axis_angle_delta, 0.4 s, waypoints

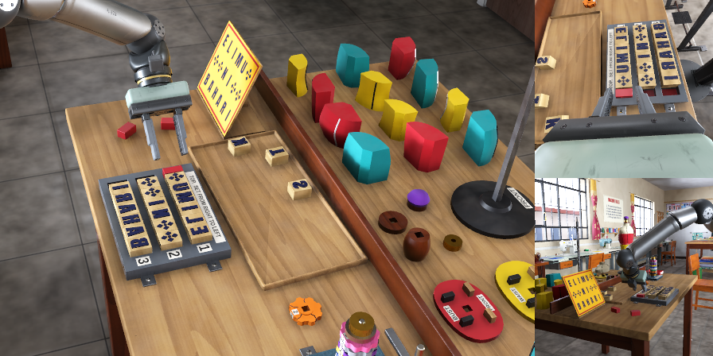R 517 271 846, 2 -70 -71, -100 -2 0, 41. Base. Camera 277 -789 1643, 30 73 -62, 94 -34 5

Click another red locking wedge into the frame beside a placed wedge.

position: -3.5 10.7 1.3; rotation: 0.09 0.02 1.00 23.3; gripper: 5.6
base: 0.0 0.0 0.0
